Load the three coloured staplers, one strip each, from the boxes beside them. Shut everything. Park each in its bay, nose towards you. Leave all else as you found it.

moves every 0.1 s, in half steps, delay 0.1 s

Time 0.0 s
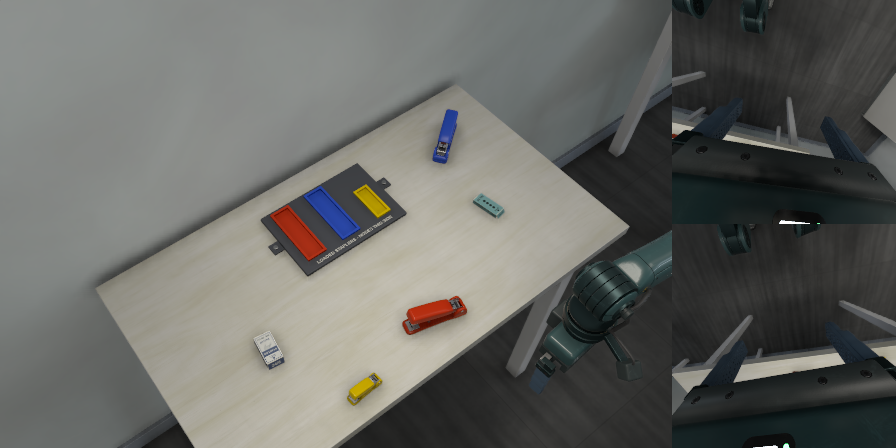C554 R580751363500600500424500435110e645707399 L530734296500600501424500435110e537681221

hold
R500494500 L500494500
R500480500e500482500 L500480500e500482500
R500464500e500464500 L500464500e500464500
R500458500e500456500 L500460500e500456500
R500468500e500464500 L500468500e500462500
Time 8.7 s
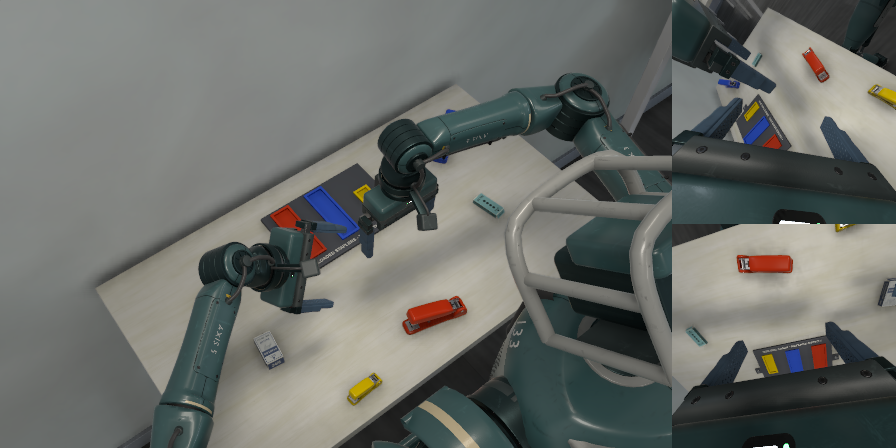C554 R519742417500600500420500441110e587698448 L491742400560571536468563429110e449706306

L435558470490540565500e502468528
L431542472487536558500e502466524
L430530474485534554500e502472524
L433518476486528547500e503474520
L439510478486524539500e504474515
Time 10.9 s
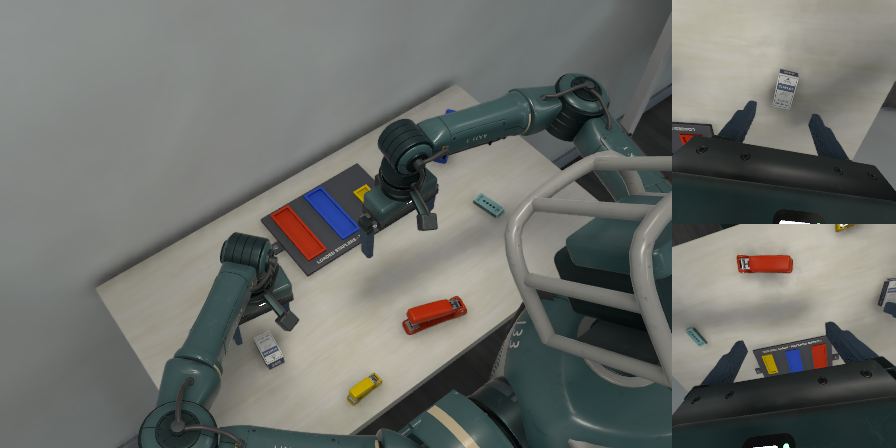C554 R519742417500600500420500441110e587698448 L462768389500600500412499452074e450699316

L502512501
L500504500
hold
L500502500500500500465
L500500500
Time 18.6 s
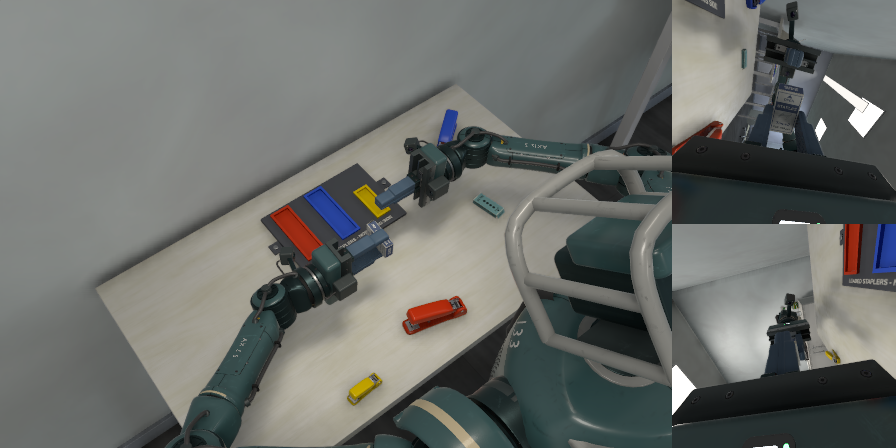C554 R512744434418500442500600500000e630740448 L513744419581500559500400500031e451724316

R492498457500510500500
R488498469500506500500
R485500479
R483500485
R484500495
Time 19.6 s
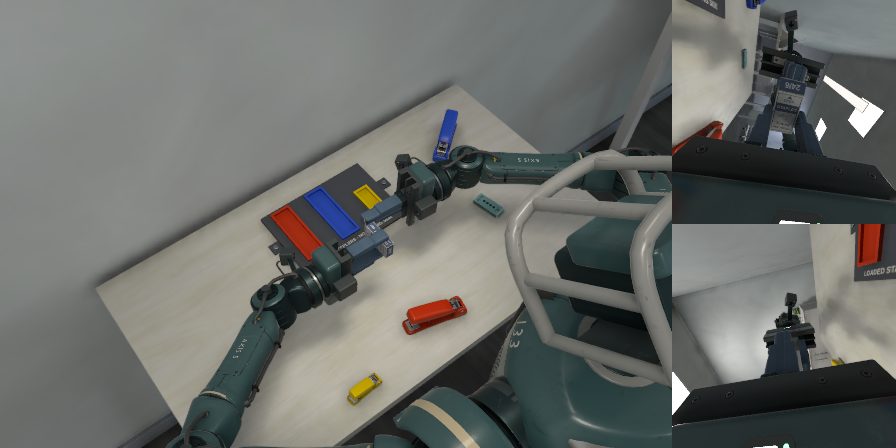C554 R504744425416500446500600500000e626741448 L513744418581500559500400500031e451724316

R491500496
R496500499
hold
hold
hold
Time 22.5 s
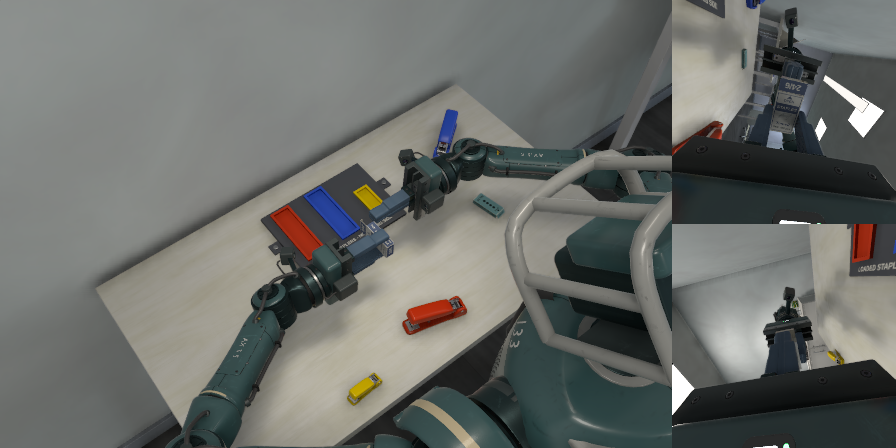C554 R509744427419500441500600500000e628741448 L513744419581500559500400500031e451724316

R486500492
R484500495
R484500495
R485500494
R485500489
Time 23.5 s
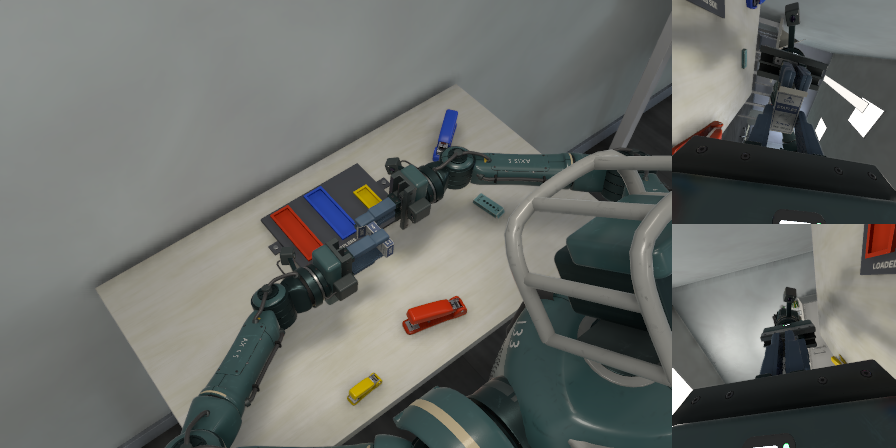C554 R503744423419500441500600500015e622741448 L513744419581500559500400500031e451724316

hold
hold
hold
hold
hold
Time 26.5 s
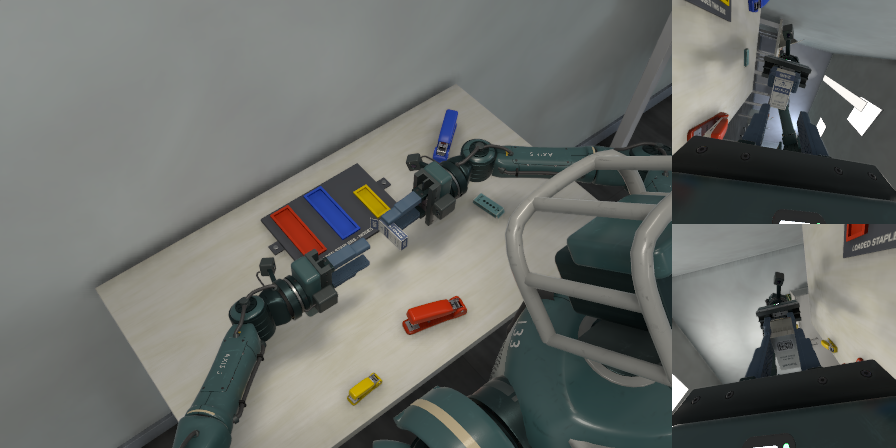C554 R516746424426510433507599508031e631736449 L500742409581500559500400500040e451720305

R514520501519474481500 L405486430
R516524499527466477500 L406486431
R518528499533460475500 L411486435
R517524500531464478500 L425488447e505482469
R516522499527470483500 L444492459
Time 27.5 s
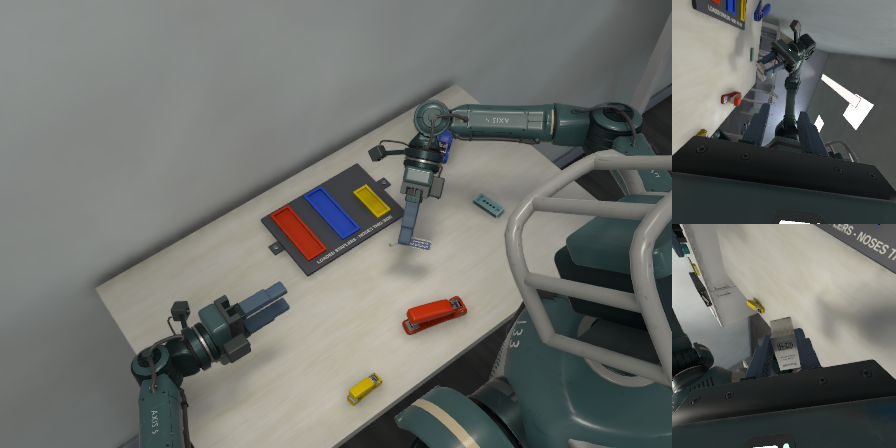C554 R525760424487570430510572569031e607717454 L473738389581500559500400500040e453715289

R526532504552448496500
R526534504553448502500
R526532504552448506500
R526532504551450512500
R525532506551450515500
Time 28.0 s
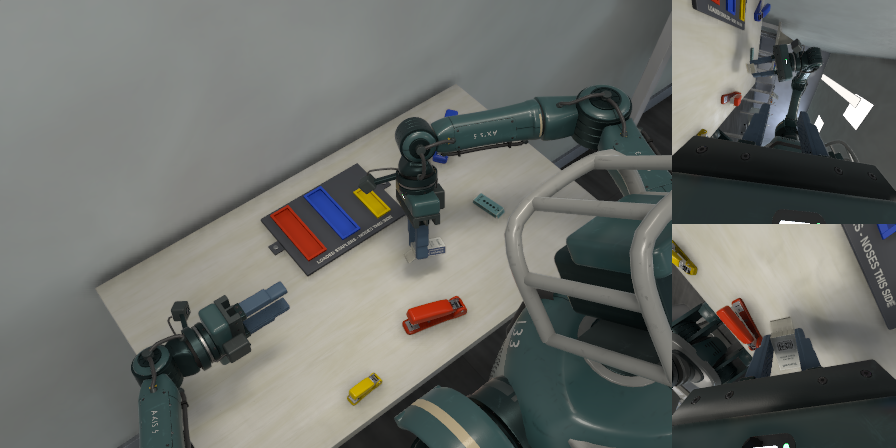C554 R532768425508595470470531590031e602708454 L473738389581500559500400500040e453715289

R522530507549452511500
R519526504549456501500
R509520501544468480500
R503512500540484462500
R498506499539496454500
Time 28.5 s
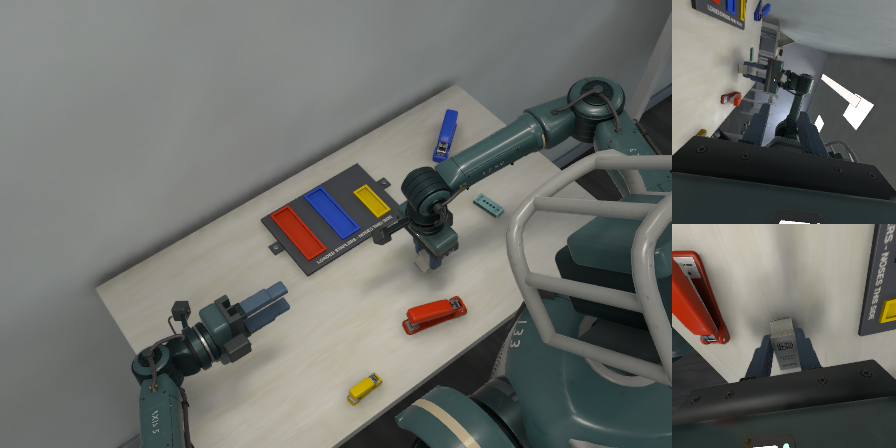C554 R536775426520597514441501581031e592703450 L473738389581500559500400500040e453715289

R500502497534500453500e396484446
R498496496527500463500e413478446
R495492496521500471500e432476450
R494488495519500474500e438478450
R494490495517500473500e442484447 L500500500
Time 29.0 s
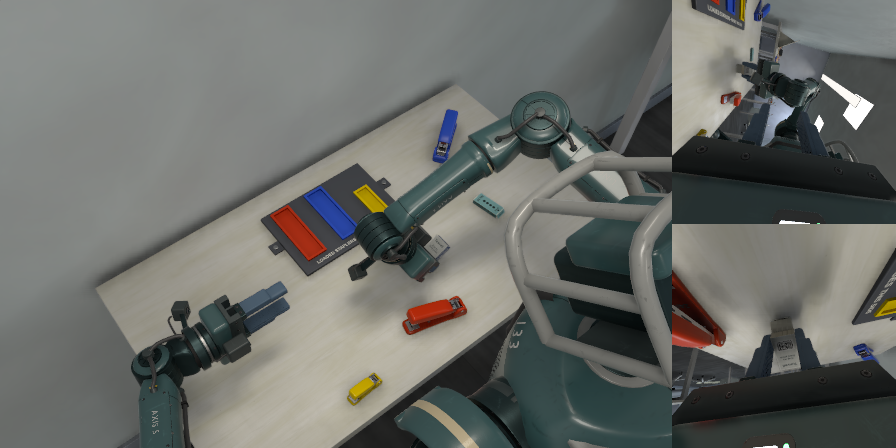C554 R536774426549579536441500581031e570698437 L473738389581500559500400500040e453715289

R494490495519500474500e448496449
R495490496519500474500e454510454
R495490494519500474500e460516456
R493492492518500476500
R493492492518500476500
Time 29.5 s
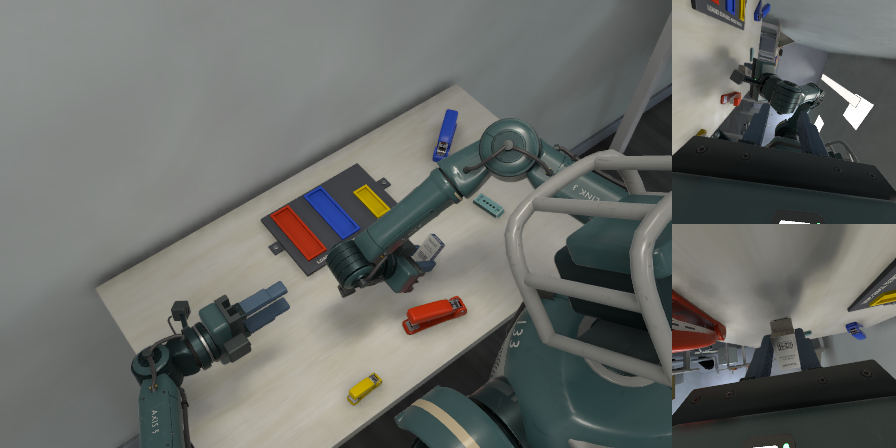C554 R534771424565559548441500581031e558700424 L473738389581500559500400500040e453715289

R492492494517500477500e465508447
R495494496511500485500e474498458
hold
hold
R499500502500500500500
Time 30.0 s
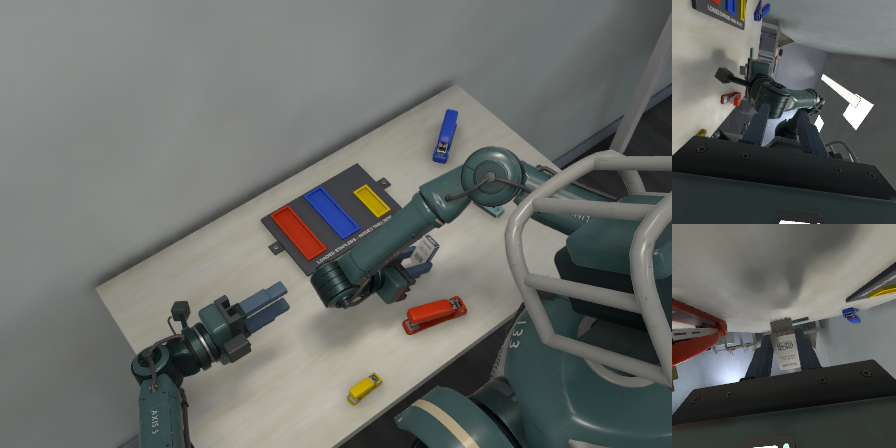C554 R533770424571547552441500581031e552701417 L473738389581500559500400500040e453715289

hold
R500502500
hold
hold
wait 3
R498494499487500518500
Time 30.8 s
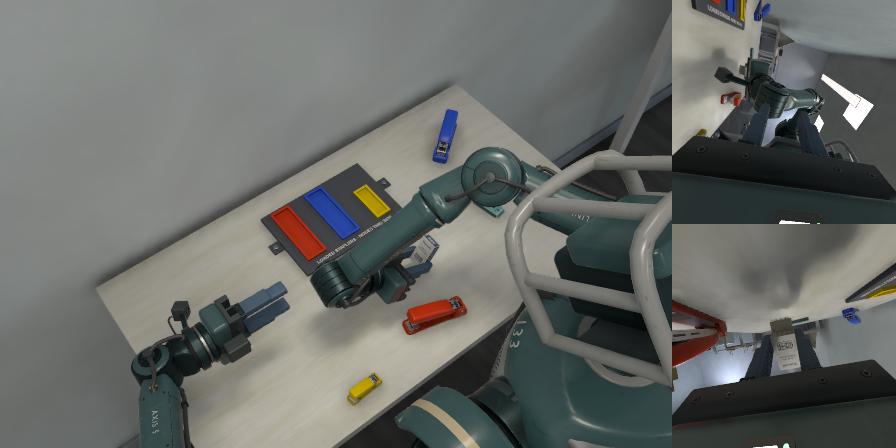C554 R533770424571547552441500581031e552702417 L473738389581500559500400500040e453715289

R497490498474500536500
R496484499466500547500
R494484495463500550500
R489482495464500553500
R490480493462500552500
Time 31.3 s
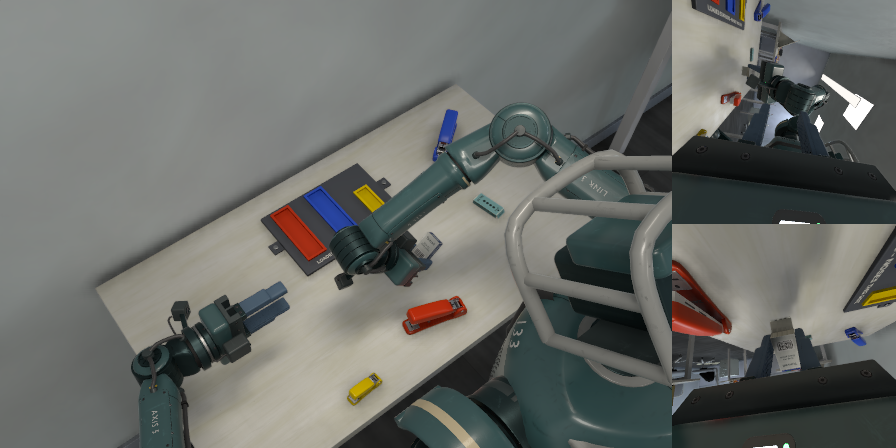C554 R532767423549579536441500581031e569688433 L473738389581500559500400500040e453715289

R490478493461502550500
R489476495462506549500
R485472494459514542500
R483470493455520534500
R486476495463524517500
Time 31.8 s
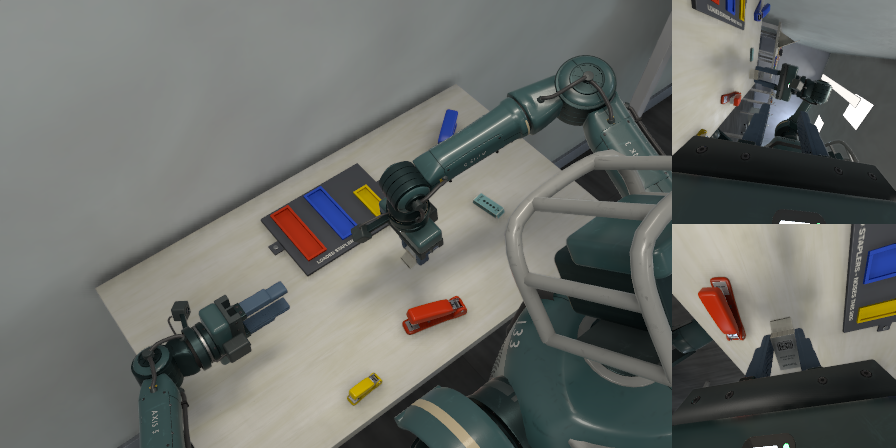C554 R528760421511599501446505584031e593689448 L473738389581500559500400500040e453715289

R490484497470524500500
R485484497467532491500
R482480497462538487500
R482480497462538487500
R484482495465536490500
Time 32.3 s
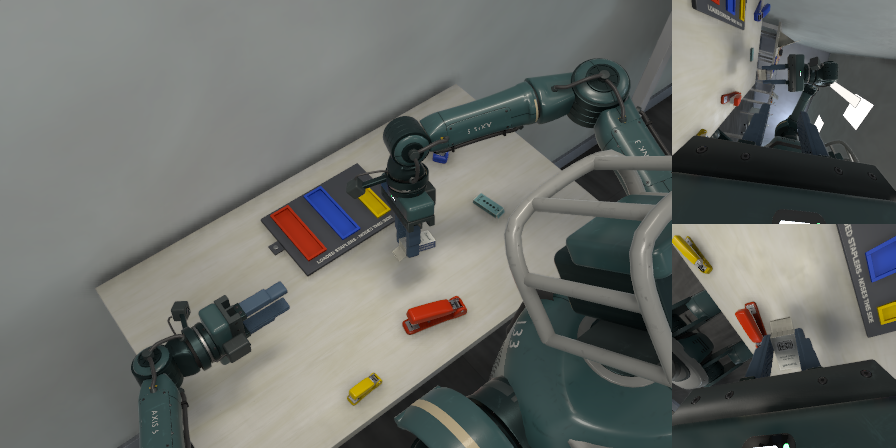C554 R524755420507594467472534590031e594695450 L473738389581500559500400500040e453715289

R485484497468532494500
R486482499468532496500e512518507
R484480498464536498500e519520509
R481476499459542502500
R483480500463536503500
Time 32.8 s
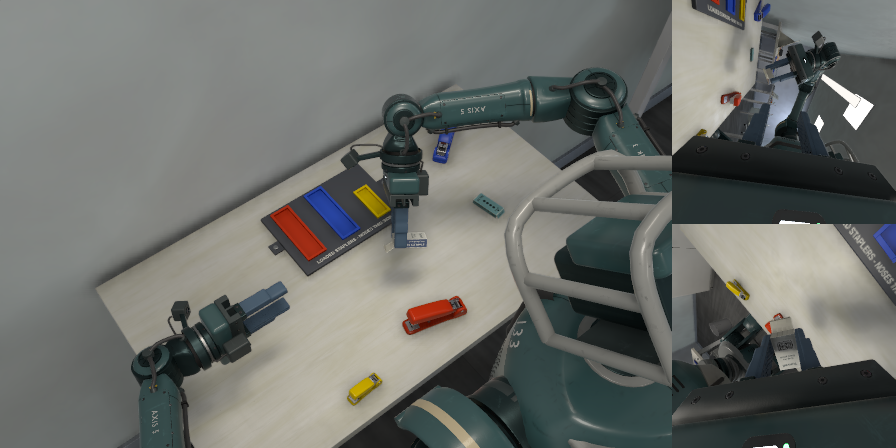C554 R520750419496579439502561579031e598701452 L473738389581500559500400500040e453715289

R487482501472528504500 L502498504502500501460
R484480498467532508500 L510498517516500512500
R481476499459540512500 L520496534534500525500
R484480501462538514500 L528496550548500535500
R486480499471532513500 L532496558558500540500
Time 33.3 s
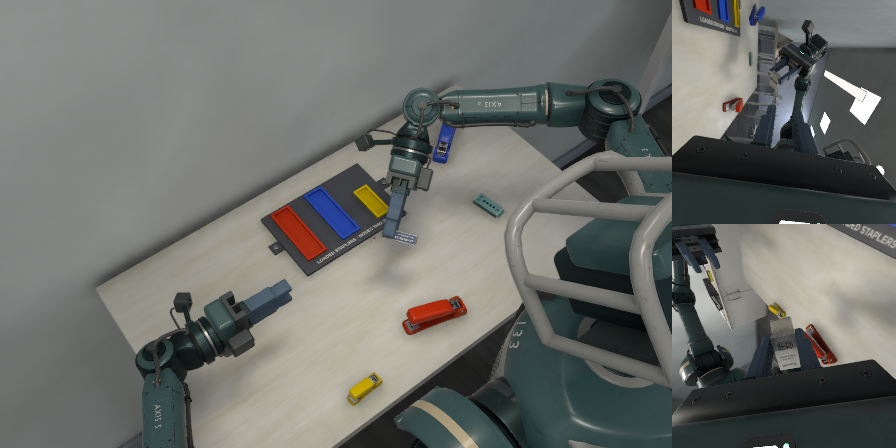C554 R516744419469554422518584551031e609710455 L476737394581500559512402484014e452717293

R486480499472532514500 L534494559561500542500
R484480501469536519500 L534494559561500542500e495514544
R484478501468538524500 L534494559561500542500e497514545
R484476501468538526500 L534494559561500542500e498514550
R486478502473534523500 L534494559559500541500e501520546
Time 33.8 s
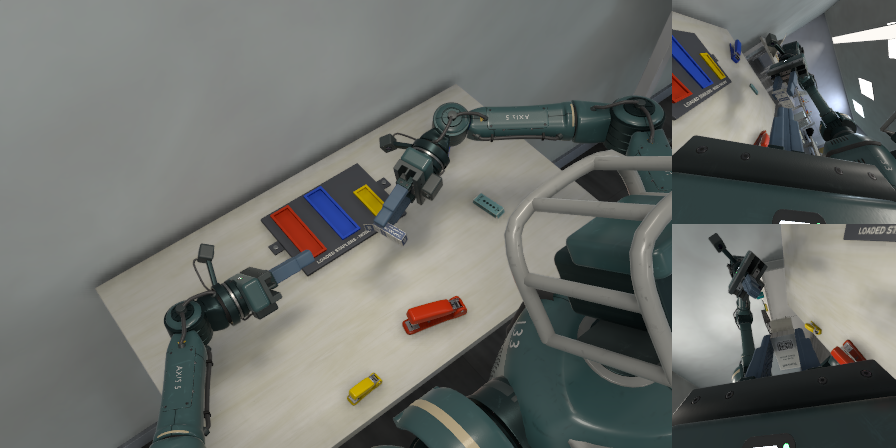C554 R511739419438525426515597520031e622721454 L484736409581500558544435438000e451721306

R490484503480528520500 L534494559559500541500e503524550
R492486501484524518500 L535496560558498540500e506526549
R492488501484522515500 L538496560553498536500e508522550
R496490502489514512500 L544496552536500526500
R499496502496506505500 L545498543519500514500
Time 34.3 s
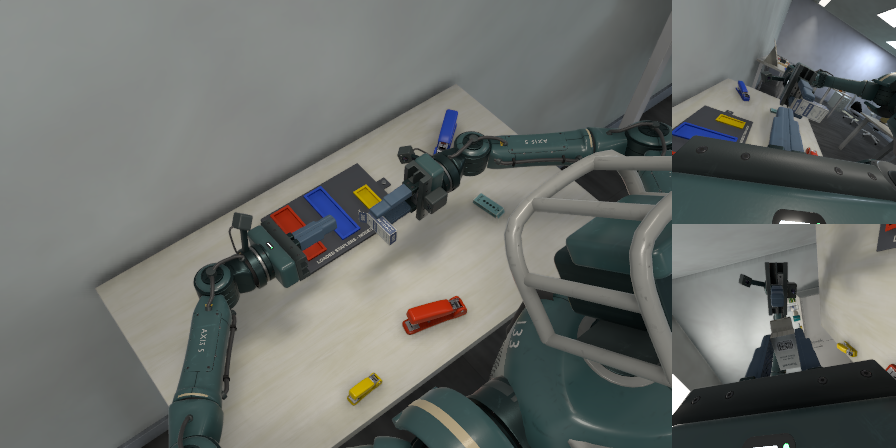C554 R509734420420501441501600501031e629731451 L494734425581500559558490419000e452727319

L546500536
L540500530
L524500518
L510500507
L500500500
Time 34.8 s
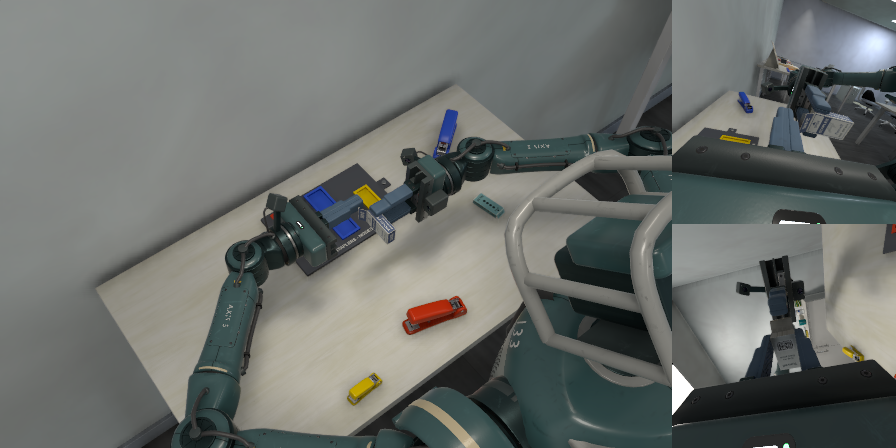C554 R509734420419500442500600501031e629731451 L503734433581500559559496419000e454728325

hold
R500500500498500499500
R500502500495500496500 L500502500497500498500
R500502500490500493500 L500506500490500493500
R500504500479500485500 L501514498478500486500
R501506498467500478500 L502522497467500478500
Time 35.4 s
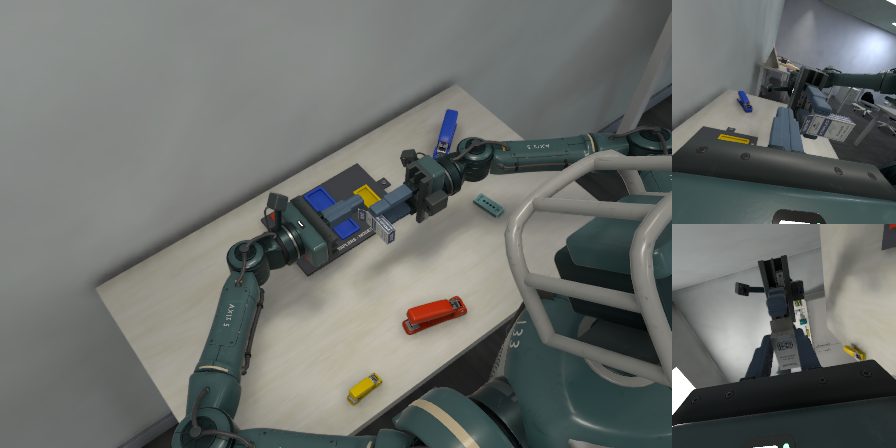C554 R509734420419500442504600495031e629730452 L503735432581500559558491419000e454728325

R501510498455500470500 L502528494456500468500
R502512497448500462500 L504534491448500462500e498496499
R502510497444500459500 L509534487441500459500e496490495
R504508495440500456500 L513532482439500458500e496490492
R505508494440500456500 L517530477439500458500
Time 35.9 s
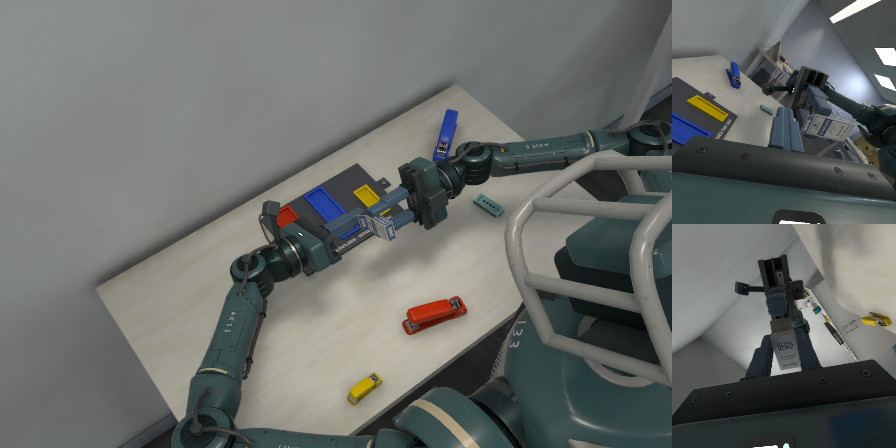C554 R509737419419500441533582454031e629727453 L505743430581500559547440435000e453727324

R506508492440500456500 L518528476437500457500
R506506492441500459500 L519522474439500458500
R506506492442500460500 L518516471442500460500
R505504494450500463500 L517512473450500466500
R505502494458500469500 L517508477458500469500
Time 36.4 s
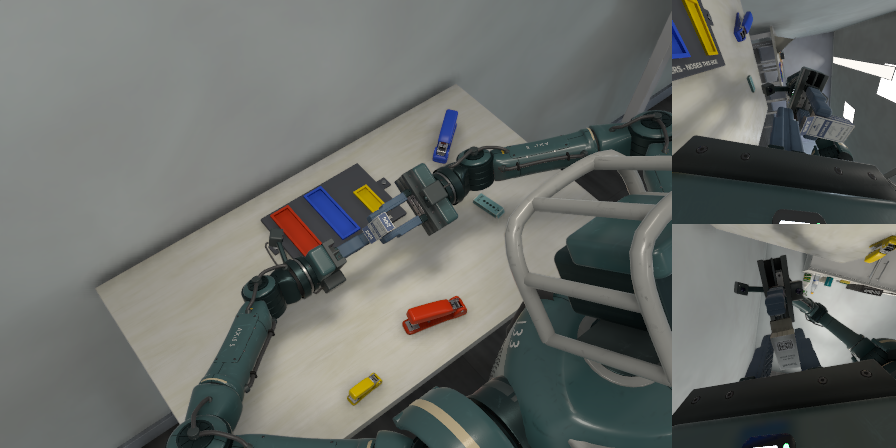C554 R511739417419500441556531423031e629722454 L510749423581500559516404478000e452725321

R504500495468500476500 L512504484468500476500
R504500495476500482500 L509502487475500484500
R501500498487500491500 L505500494487500491500
hold
R500500500
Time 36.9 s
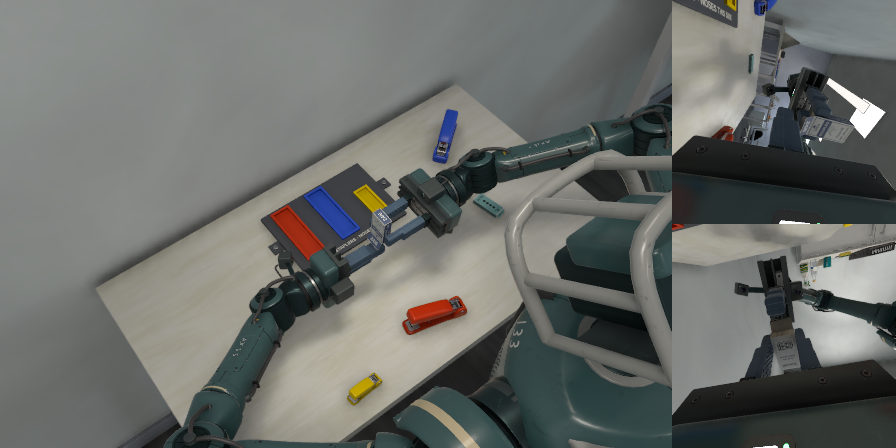C554 R512739416419501441559504419031e629721454 L512750420581500559499400500000e452725319

R500500500502500501500 L499500502502500501500
R500500500508500506500 L496500505508500506500e500494507
R498500503518500513500 L493498510518500513500
R496500505531500522500e500502500 L488496516531500522500
R495498506540500530500 L486494522540500530500
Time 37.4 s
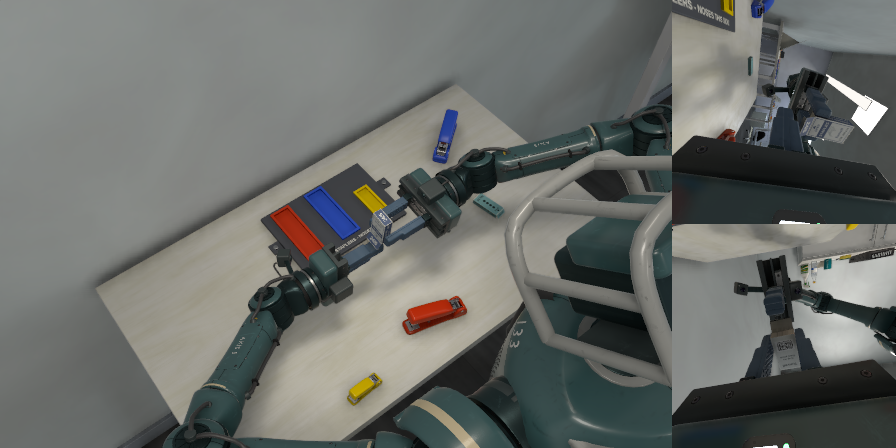C554 R511739416419500441558514420031e629721454 L511750421581500559506401491000e452724320

R494496508548500535500 L484490525550500537500
R494496508556500539500 L481484526556500539500
R494494508561500542500 L480478527561500542500
R494492508563500546500 L480474527564500544500
R497490508563500546500 L483470523563500546500e503504512
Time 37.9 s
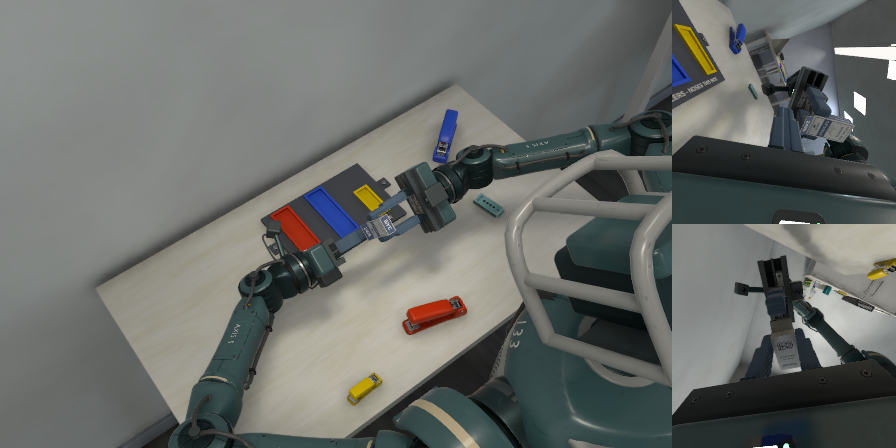C554 R510738418419501441544567440031e629726453 L506746428581500559538424448000e453728324

R495490506561500545500 L486468519561500545500e502498511
R496490505556500541500 L491464516559500541500e501498508
R498492503552500538500 L493468510554500537500
R500490500545500530500 L496472505545500530500
R498492499535500523500 L498478503535500523500
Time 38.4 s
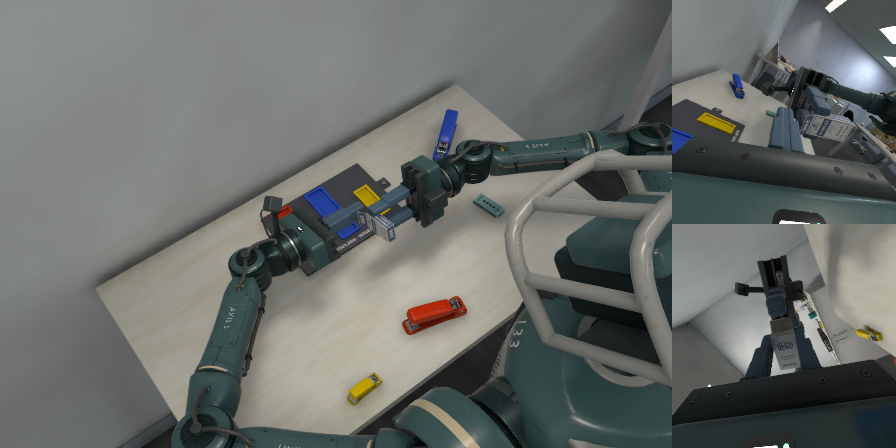C554 R509735420419500441511598485031e629730452 L503737432581500559557478421000e454728325

R500496500523500517500 L499486502523500517500
R500498500513500509500 L500490500513500509500
R500498500506500505500 L500494500506500505500
hold
hold
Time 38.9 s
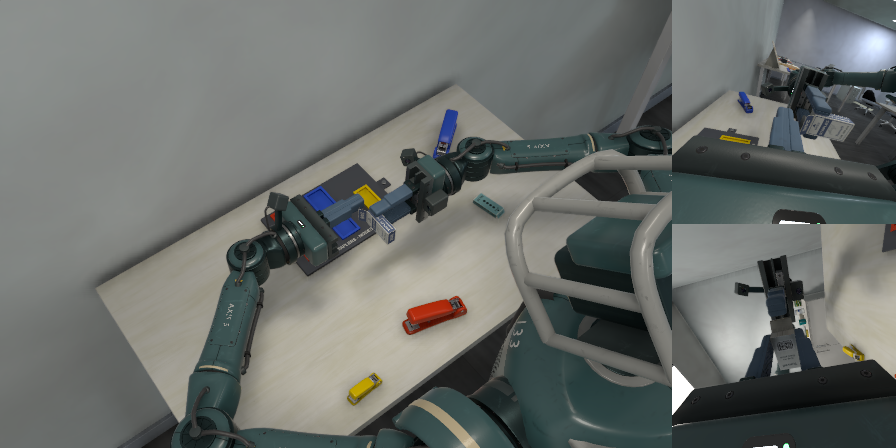C554 R509734420419500442500600501031e629731451 L503734432581500559559497419000e454728325

hold
R500494500494500495500 L500498500494500495500
R500486500487500491500 L501494498485500489500
R500472500473500483500 L501486498474500481500
R501458498460500473500 L502478497460500473500
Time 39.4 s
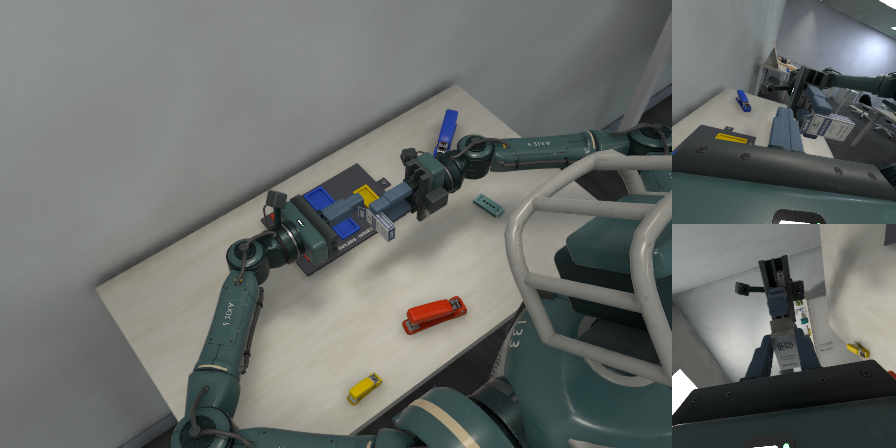C554 R509731420419500441507599491031e629728452 L503733432581500559558485420000e453727325

R502442497448500462500 L504466491447500464500e489456495
R504430495440500456500 L508458486437500457500
R505422494431500452500 L514450481431498452500
R505418494425500447500 L519446474426500448500
R507416490424500444500 L522440469423500446500
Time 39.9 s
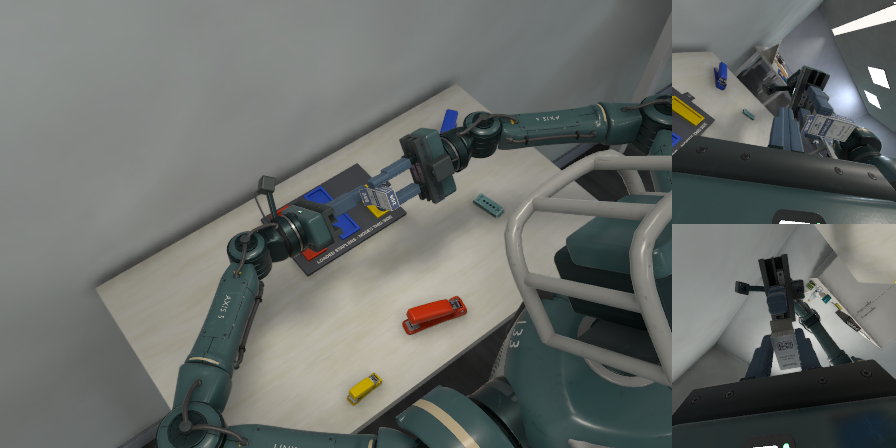C554 R510714418419500441543569442031e630712455 L506722428581500559539425446000e451715322

R507420490427500447500 L522440467425500447500
R507430490433500453500e502458497 L522444467433500453500e496444472
R506444492442500460500e506440492 L520454473444500461500e498450479
R506468495460500473500 L514474481460500473500
R504494495477500483500 L509496487476500482500
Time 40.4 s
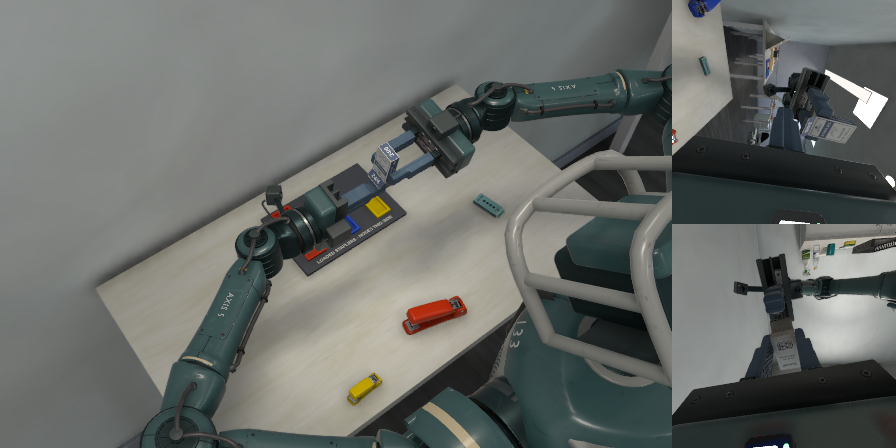C554 R512697416419500441558510420031e631695454 L512709421581500559504400495000e450703316

R501540498489500492500 L504538495489500492500
R499586502 L501586498
R498662503 L499658502501500498500
R498724503500500500500 L499718502e509610524
R500628500 L500624500e507556515
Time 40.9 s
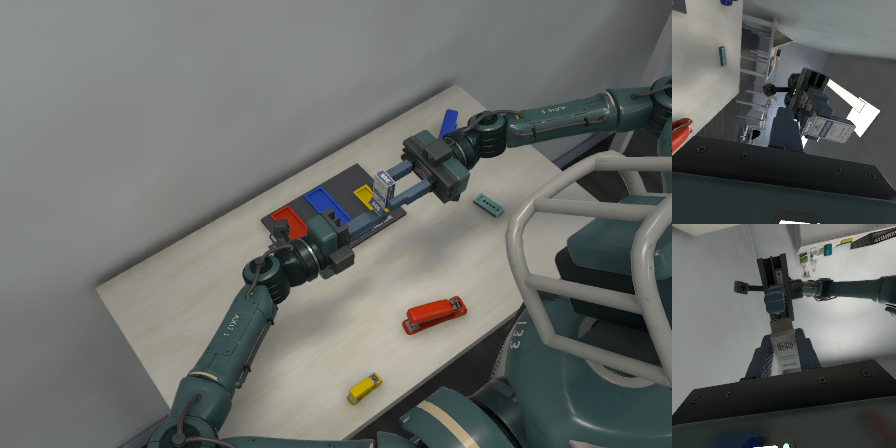C554 R511728416419500441559504419031e630714455 L512740420581500559500400500000e450718318

R501424498 L501424498
R504302495 L502306497500500503500
R504352495 L502356497
R500442500501500498500 L499444502500500503500
R496498505508500506500 L494496508508500506500
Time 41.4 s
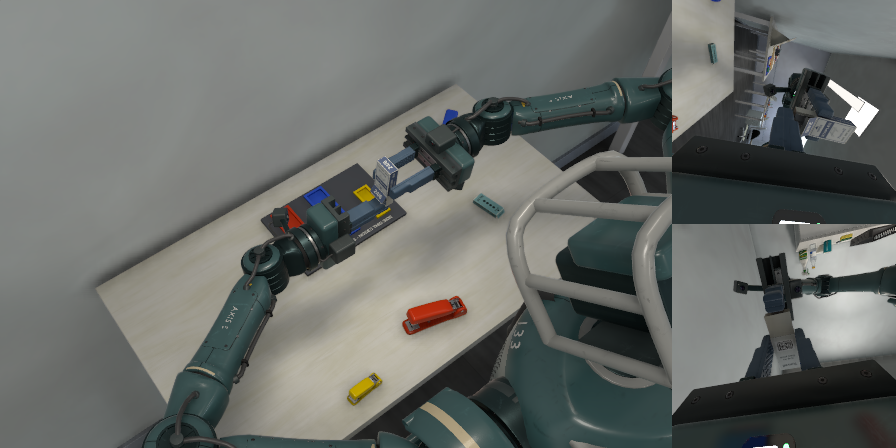C554 R512706416419501441559505419031e631700454 L512717420581500559501400499000e450707316

R496520505521500515500 L492516511522500514500
R495540506537500527500 L487534521538500526500
R494550508550500537500 L480544527551500535500
R493560510563500546500 L476546532566500546500e506540526
R492562511572500550500 L476544532574500552500
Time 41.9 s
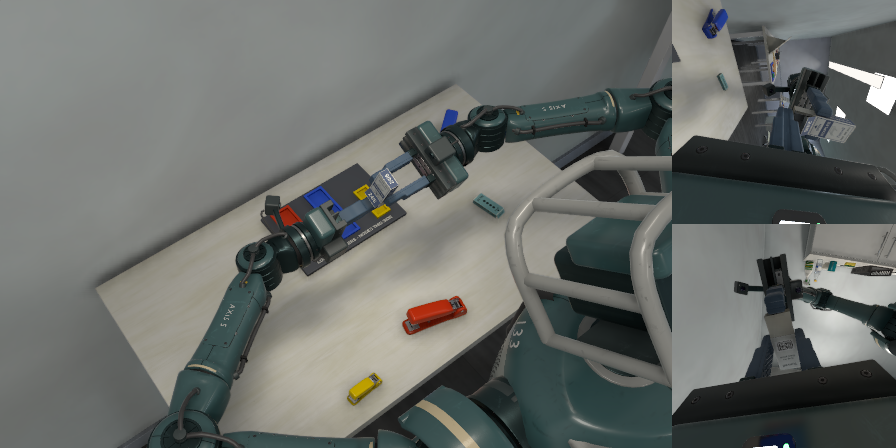C554 R510716418419500441552548429031e630711455 L508725426581500559526411464000e450715320

R493564510577500554500 L479540532579500555500
R494562508579500555500 L482534529577500554500
R495556506575500553500 L485526521574500552500
R498546503565500547500 L491518513566500546500
R499536502552500538500e499536492 L495512506553500539500e505518504
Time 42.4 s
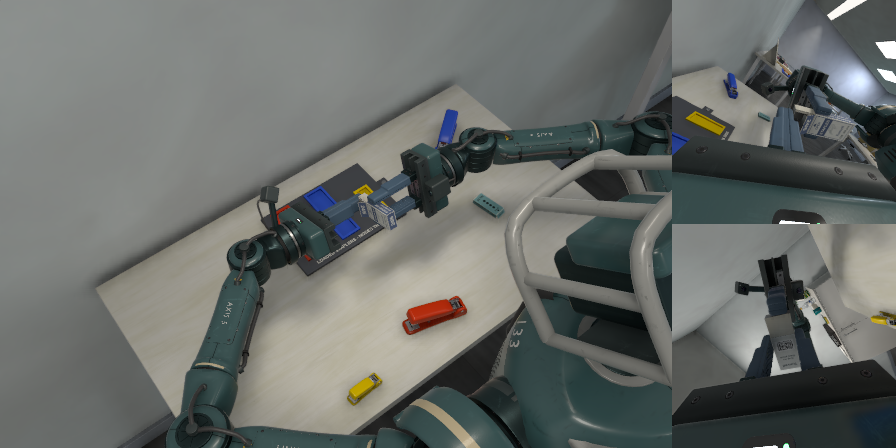C554 R509730420419500441515597479031e629727453 L503733432581500559556471422000e453726325

R499526502539500528500 L499506504539500528500e503510502
R499514502524500518500 L499504502524500518500
R500508500513500509500 L499502502514500508500
hold
R501500498502500501500 L500500500502500501500
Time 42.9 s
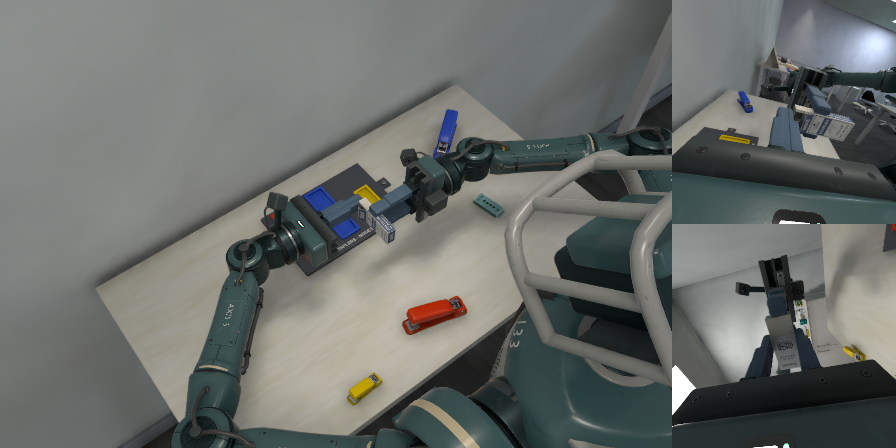C554 R509734420419500442500600500031e629731451 L503734433581500559559496419000e454728326

hold
hold
R519502514502498497500 L480500490498500499500
R537506524505494494500 L461500476492500494500
R541518522513480485500 L450502456476498482500
R530530510525466476500 L455502443457500471500
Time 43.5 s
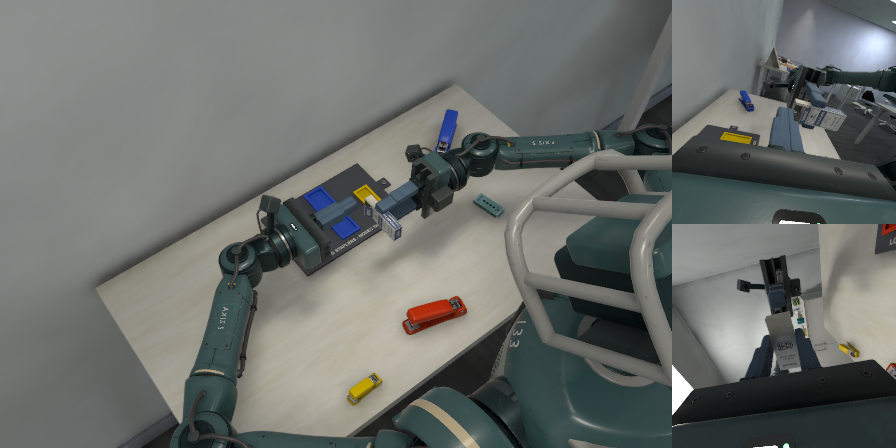C554 R514735423421504439503600503031e632727452 L498734429581500559559491419000e452727320

R523540502534454470500 L457504434444500461500e488470439
R524546498539448467500 L461504432440500456500e490468439
R526550499544448467500 L462504430440500456500
R524548501548448471500 L462504430439502458500
R526548499551446478500 L462504430439500458500
